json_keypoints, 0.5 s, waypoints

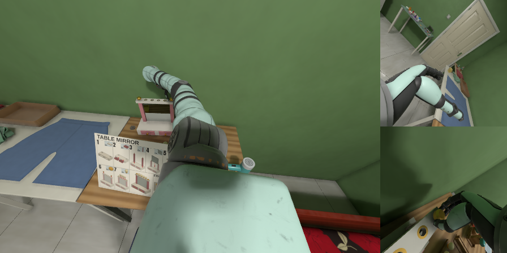R 256 -770 254, 0 0 -100, -92 -40 0, 19, tips 13 24 104, 18 57 105, 3 55 104. L 407 108 363, 48 -88 1, -84 -46 29, 81, tips 13 10 103, 18 -89 104, 3 -89 105. Base. Head -80 45. Camera 31 -83 721, 9 -70 -71, -98 -17 5
{"right": {"points": [255.5, -769.7, 373.8, 273.7, -761.8, 253.9, 238.1, -777.5, 253.8], "thumb": [12.7, 24.3, 104.0], "index": [18.5, 56.9, 105.1], "middle": [3.2, 54.5, 104.2]}, "left": {"points": [349.6, 213.5, 361.3, 365.3, 85.3, 377.4, 449.7, 131.4, 347.9], "thumb": [12.7, 10.3, 103.3], "index": [17.8, -89.0, 104.3], "middle": [3.4, -89.5, 105.3]}, "base": [0.0, 0.0, 0.000], "head": [-1.396, 0.777]}

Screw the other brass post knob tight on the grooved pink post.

{"right": {"points": [255.9, -770.7, 373.2, 274.9, -759.3, 253.3, 237.1, -781.6, 253.2], "thumb": [12.5, 21.3, 104.3], "index": [18.1, 59.9, 105.5], "middle": [3.0, 57.7, 104.5]}, "left": {"points": [348.9, 213.4, 361.4, 364.6, 85.2, 377.7, 449.1, 131.3, 348.2]}, "base": [-0.4, -0.1, 0.000], "head": [-1.395, 0.777]}
